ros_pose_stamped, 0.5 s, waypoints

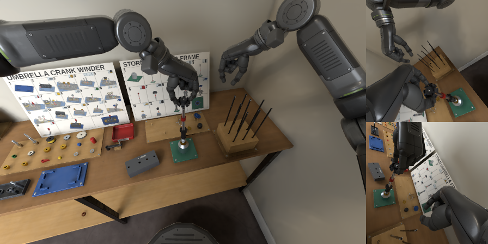R 549 -143 317, 0 0 -100, 50 86 0, 7, tips 15 31 125, 15 63 126, 6 43 74, -10 40 66, -22 39 60. L 470 6 299, 2 -1 -100, -29 96 -2, 20, tips 15 -22 124, 15 -69 125, 6 -45 62, -10 -42 56, -22 -42 51. Base. Head 1 44. Camera 111 1 593, 67 1 -74, 2 -100 0
right_pose: {position: {x: 0.5490, y: -0.1432, z: 0.3170}, orientation: {x: 0.261, y: 0.965, z: 0.001, w: 0.001}}
right_gripper: {position: 0.0067}
right_thumb: {thumb_x: 0.0152, thumb_y: 0.0311, thumb_z: 0.1246}
right_index: {index_x: 0.0154, index_y: 0.0625, index_z: 0.1260}
right_middle: {middle_x: 0.0063, middle_y: 0.0431, middle_z: 0.0744}
right_ring: {ring_x: -0.0097, ring_y: 0.0403, ring_z: 0.0658}
right_little: {little_x: -0.0216, little_y: 0.0390, little_z: 0.0596}
left_pose: {position: {x: 0.4698, y: 0.0056, z: 0.2993}, orientation: {x: -0.147, y: 0.989, z: -0.008, w: 0.011}}
left_gripper: {position: 0.0204}
left_thumb: {thumb_x: 0.0152, thumb_y: -0.0217, thumb_z: 0.1242}
left_index: {index_x: 0.0148, index_y: -0.0690, index_z: 0.1251}
left_middle: {middle_x: 0.0061, middle_y: -0.0452, middle_z: 0.0624}
left_ring: {ring_x: -0.0100, ring_y: -0.0423, ring_z: 0.0561}
left_little: {little_x: -0.0217, little_y: -0.0416, little_z: 0.0506}
base: {forward: 0.0000, left: 0.0000, turn_left: 0.000}
head: {pan: 0.019, tilt: 0.766}

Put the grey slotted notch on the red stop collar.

right_pose: {position: {x: 0.5491, y: -0.1432, z: 0.3169}, orientation: {x: 0.261, y: 0.965, z: 0.001, w: 0.001}}
right_thumb: {thumb_x: 0.0151, thumb_y: 0.0312, thumb_z: 0.1246}
right_index: {index_x: 0.0153, index_y: 0.0624, index_z: 0.1259}
right_middle: {middle_x: 0.0063, middle_y: 0.0431, middle_z: 0.0746}
right_ring: {ring_x: -0.0098, ring_y: 0.0403, ring_z: 0.0654}
right_little: {little_x: -0.0214, little_y: 0.0390, little_z: 0.0597}
left_pose: {position: {x: 0.4693, y: 0.0058, z: 0.2866}, orientation: {x: -0.147, y: 0.989, z: -0.008, w: 0.011}}
left_gripper: {position: 0.0053}
left_thumb: {thumb_x: 0.0158, thumb_y: -0.0333, thumb_z: 0.1223}
left_index: {index_x: 0.0162, index_y: -0.0583, index_z: 0.1229}
left_middle: {middle_x: 0.0061, middle_y: -0.0444, middle_z: 0.0629}
left_ring: {ring_x: -0.0105, ring_y: -0.0418, ring_z: 0.0567}
left_little: {little_x: -0.0214, little_y: -0.0417, little_z: 0.0506}
base: {forward: 0.0001, left: 0.0001, turn_left: 0.000}
head: {pan: 0.017, tilt: 0.765}
